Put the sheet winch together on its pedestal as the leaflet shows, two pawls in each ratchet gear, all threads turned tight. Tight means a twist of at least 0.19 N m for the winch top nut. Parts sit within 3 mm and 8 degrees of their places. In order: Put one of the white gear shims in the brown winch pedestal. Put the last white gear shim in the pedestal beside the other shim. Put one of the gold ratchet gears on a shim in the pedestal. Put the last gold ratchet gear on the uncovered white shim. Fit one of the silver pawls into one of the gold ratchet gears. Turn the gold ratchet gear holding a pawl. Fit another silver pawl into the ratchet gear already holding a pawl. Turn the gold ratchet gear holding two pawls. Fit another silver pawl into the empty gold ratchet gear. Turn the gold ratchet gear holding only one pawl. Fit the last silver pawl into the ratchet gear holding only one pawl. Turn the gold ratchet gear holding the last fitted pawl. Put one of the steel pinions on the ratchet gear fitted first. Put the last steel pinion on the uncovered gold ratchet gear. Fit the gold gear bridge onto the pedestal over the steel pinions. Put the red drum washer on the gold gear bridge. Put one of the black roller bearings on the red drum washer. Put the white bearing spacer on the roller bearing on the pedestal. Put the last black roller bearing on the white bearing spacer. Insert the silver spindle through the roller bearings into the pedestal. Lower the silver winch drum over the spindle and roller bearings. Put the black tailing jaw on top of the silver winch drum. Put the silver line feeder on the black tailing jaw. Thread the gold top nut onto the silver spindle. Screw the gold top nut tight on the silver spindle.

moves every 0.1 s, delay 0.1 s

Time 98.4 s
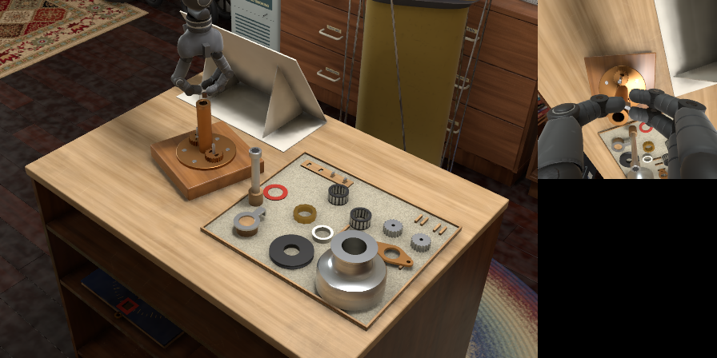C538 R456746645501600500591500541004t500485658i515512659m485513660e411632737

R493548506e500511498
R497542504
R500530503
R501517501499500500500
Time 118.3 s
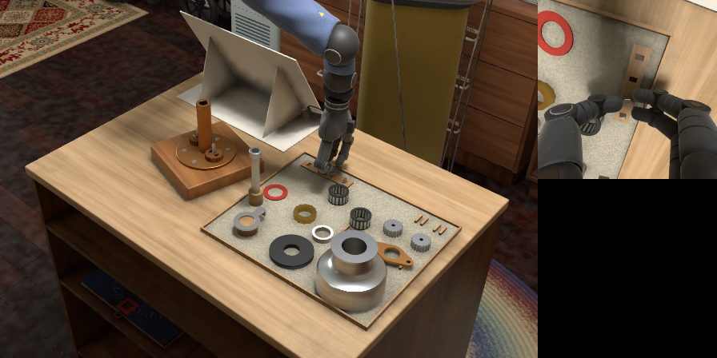C538 R539785620498600499548502588012t500482658i515517660m485517660e453649656

R501509501
R501505500
R501503500
R501502501
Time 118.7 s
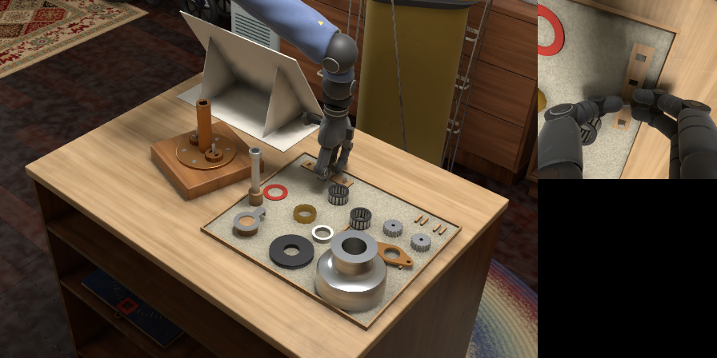C538 R539788620498600499548502588012t500482658i515517660m485517660e453651656

hold
R501500501
hold
Rt500504500i500496500m500496500
Rt500501500i500499500m500499500
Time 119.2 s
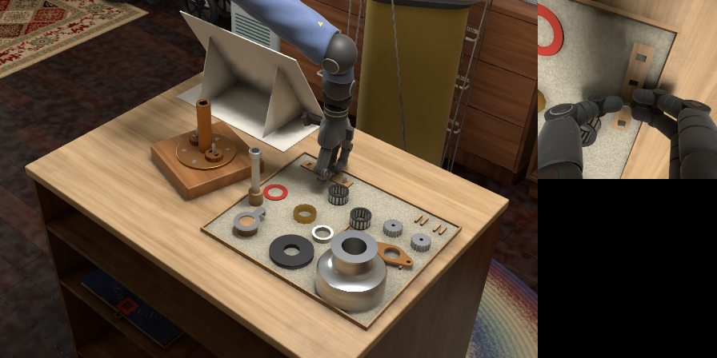C538 R539789620498600499548502588011t500483658i515516660m485516660e453651656

Rt500503499i500498499m500498499
Rt500499500i500499500m500499500
Rt500501499i500498499m500498499
Rt500502501i500498501m500497501
Rt500501500i500499500m500499500
Rt500501501i500499501m500499501
Rt500501499i500499499m500499499
Rt500502499i500498499m500498499
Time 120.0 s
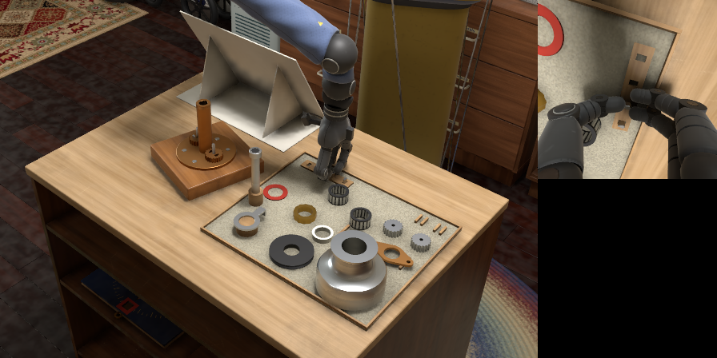C538 R539789620498600499548502588005t500485659i515513660m485513660e453651656

hold
Rt500503499m500497499
Ri500499500
hold
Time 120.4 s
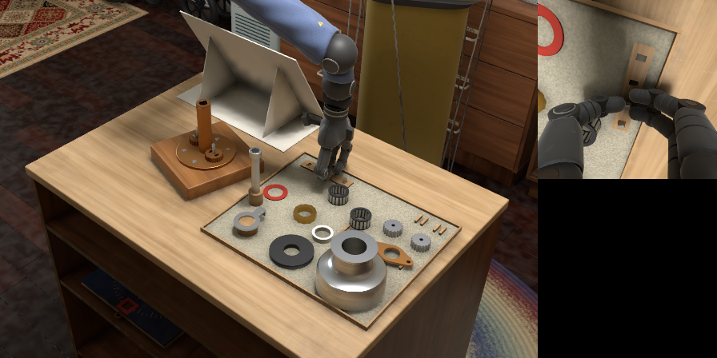C538 R539789620498600499548502588004t500486659i515511659m485513660e453651656

Rt500502499
hold
Rt500501499
Ri500501500m500498499
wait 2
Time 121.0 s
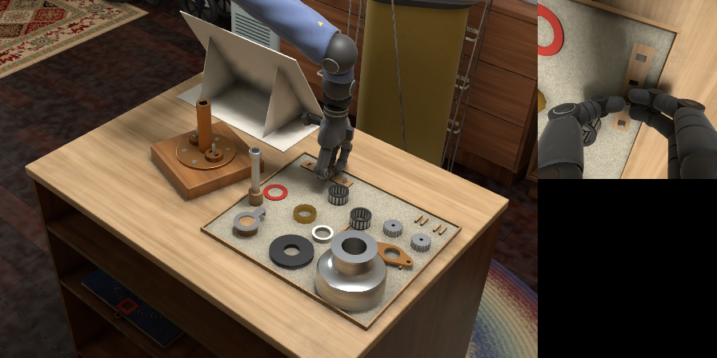C538 R539789620498600499548502588004t500486659i515511659m485513660e453651656

hold
hold
Rm500498499
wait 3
Rt500502499i500499500
R501501501
hold
hold
R501500501
R501498501
R501497501
R501496501t500501499i500501500
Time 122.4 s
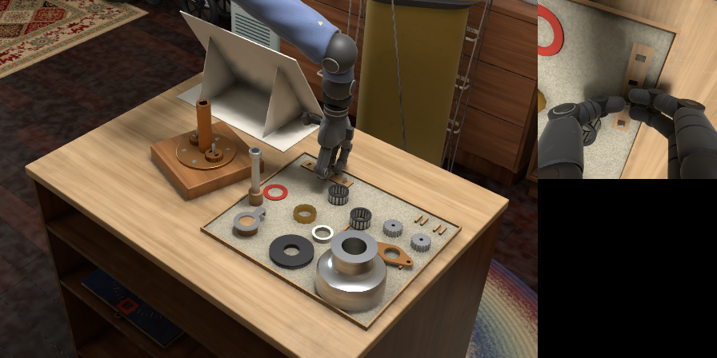C538 R539788620498600499548502588004t500486659i515511659m485513660e453651657

R501494501
R501492500
R501492500
R501493500t500502499i500499500
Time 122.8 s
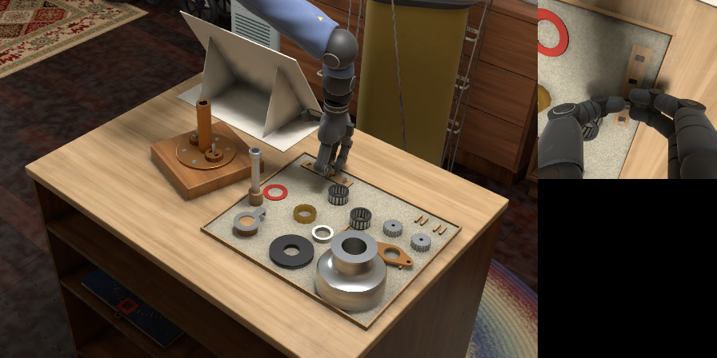C538 R538785620498600499548502588004t500486658i515512659m485513660e452649657

R501495501m500497499
R501497501
hold
hold
